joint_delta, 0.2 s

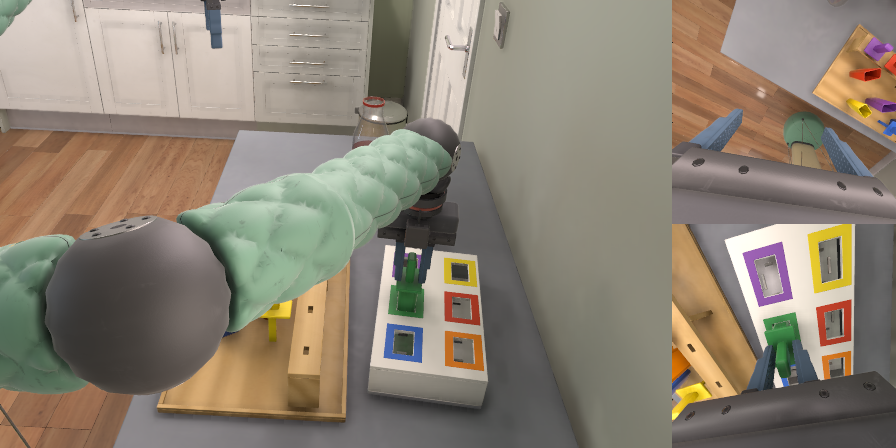R joints 113 29 -117 84 -68 78 -19, 891 -132 118, 0 0 -100, 92 -38 0, 25. L joints 131 65 -107 108 112 -104 43, 658 419 331, 0 0 -100, 0 -100 0, 110. Torso joints 582. Camera 576 -798 690, 23 80 -56, 97 -25 4

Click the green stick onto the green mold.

R506501503499503507499500 L500501500501500500500500
